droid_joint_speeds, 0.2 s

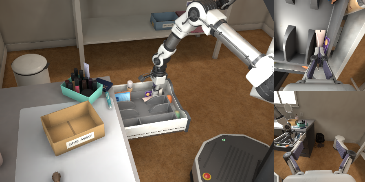R joints 135 52 101 70 -57 24, 602 -351 320, 61 79 -7, 79 -61 7, 96. L joints 113 -21 90 13 -21 62, 563 113 35, 3 5 -100, 81 -58 0, 0. Torso joints 528. Camera 129 1125 1004, 35 -66 -66, -86 -51 5

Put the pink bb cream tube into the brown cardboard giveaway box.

[0.00, 0.00, 0.00, 0.00, 0.00, 0.00, 0.00, 0.00, 0.01, 0.01, 0.00, 0.01, 0.00, 1.00, 0.000]
